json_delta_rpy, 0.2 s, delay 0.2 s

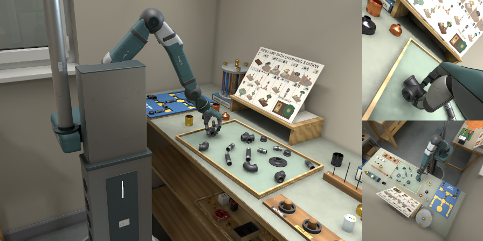R -76 -490 36, -5 2 -100, -23 -97 0, 14, tips 15 25 124, 16 65 126, 7 44 65. Base. Camera -1248 366 743, 79 -46 -41, -49 -87 3

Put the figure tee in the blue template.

{"arm": {"position": {"x": 12.7, "y": 1.6, "z": 29.7}, "rotation": {"roll": 3.9, "pitch": 2.4, "yaw": 7.1}, "grip": 0.00, "thumb": {"thumb_x": 0.7, "thumb_y": 4.1, "thumb_z": -1.1}, "index": {"index_x": 0.8, "index_y": -3.9, "index_z": -1.9}, "middle": {"middle_x": 0.0, "middle_y": 1.0, "middle_z": -0.4}}}
